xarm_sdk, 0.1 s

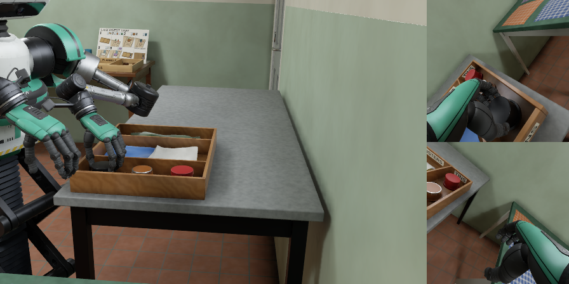R 442 -220 991, 1 1 -100, 94 33 1, 63, tips 15 8 125, 21 86 126, 3 86 125, -12 86 122, -27 88 109. L 363 27 896, 0 0 -100, -100 2 0, 52, tips 14 -14 124, 21 -80 125, 4 -80 125, -13 -75 122, -28 -76 109. Base. Camera 1070 -822 1325, -39 86 -32, 91 42 3
right.set_servo_cartesian([441.9, -220.4, 990.6, 179.4, -0.1, 109.3])
right.set_gripper_position(558)
right.move_thumb(15.0, 7.7, 124.6)
right.move_index(21.4, 85.6, 125.6)
right.move_middle(3.4, 85.9, 124.8)
right.move_ring(-12.3, 85.6, 122.0)
right.move_little(-27.3, 87.5, 109.4)
left.set_servo_cartesian([363.0, 27.5, 896.1, 179.9, -0.2, -91.1])
left.set_gripper_position(459)
left.move_thumb(14.4, -13.5, 124.3)
left.move_index(20.8, -80.2, 125.2)
left.move_middle(4.1, -80.5, 124.8)
left.move_ring(-12.8, -74.6, 121.7)
left.move_little(-27.9, -76.0, 109.4)
base.move(0.0, 0.0, 0.0)

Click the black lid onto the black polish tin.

right.set_servo_cartesian([442.8, -220.4, 990.0, 179.5, -0.1, 109.4])
right.set_gripper_position(559)
right.move_thumb(15.5, 7.1, 124.6)
right.move_index(21.4, 85.8, 125.6)
right.move_middle(3.4, 86.5, 124.8)
right.move_ring(-12.3, 85.4, 122.0)
right.move_little(-27.2, 87.5, 109.4)
left.set_servo_cartesian([363.2, 28.0, 887.4, 179.8, -0.1, -91.1])
left.set_gripper_position(329)
left.move_thumb(16.6, -43.6, 117.5)
left.move_index(20.3, -61.3, 122.3)
left.move_middle(4.3, -68.7, 123.1)
left.move_ring(-12.8, -74.4, 121.6)
left.move_little(-27.9, -75.9, 109.4)
base.move(0.0, 0.1, 0.0)
